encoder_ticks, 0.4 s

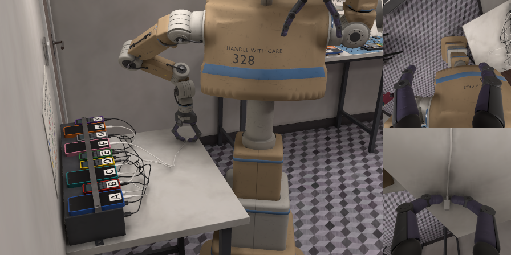R joints -42 54 -81 127 60 -52 131, -99 -296 2, -3 0 -100, -19 -98 1, 14, tips 0 -16 130, 0 15 131. L joints 169 6 -117 94 -76 77 -103, 254 124 559, 0 0 -100, 0 -100 0, 126, tips 0 75 146, 0 -74 147. Torso joints 617. Base. Camera 1510 -17 870, -89 -14 -44, -15 99 -2
1572,2668,1130,3491,2736,1461,3533,14,0,-16,130,0,15,131,3969,2118,717,3112,1189,2921,879,126,0,75,146,0,-74,147,617,0,0,2048

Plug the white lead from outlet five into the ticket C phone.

1581,2675,1130,3484,2708,1460,3564,13,0,-13,130,0,12,131,3969,2117,717,3112,1189,2922,880,126,0,75,146,0,-74,147,617,0,0,2048
